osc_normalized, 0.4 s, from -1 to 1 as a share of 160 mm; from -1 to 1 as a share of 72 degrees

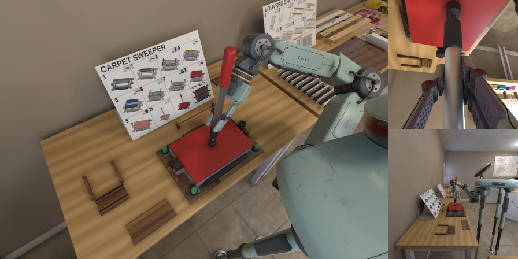R 447 189 196, -39 54 -75, -82 -58 0, 20. Base. Camera 108 360 694, 55 -17 -82, -26 -96 2

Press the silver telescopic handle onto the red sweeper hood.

[-0.018, 0.009, -0.028, 0.000, 0.000, 0.000, 1.00, 0.000, 0.000, 0.000]
